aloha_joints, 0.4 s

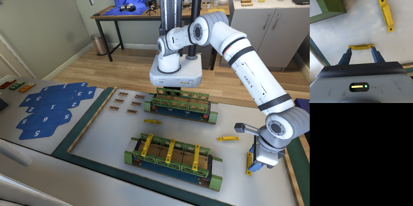R joints -32 56 59 0 65 138, 659 371 50, 0 0 -100, -96 27 0, 62. Torso joints 378. Camera 926 112 599, -67 -19 -72, -18 98 -10
[-0.555, 0.985, 1.028, -0.001, 1.128, 2.402, 0.56, 0.378]

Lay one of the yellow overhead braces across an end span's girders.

[-0.554, 1.003, 1.039, -0.001, 1.099, 2.401, 0.56, 0.378]
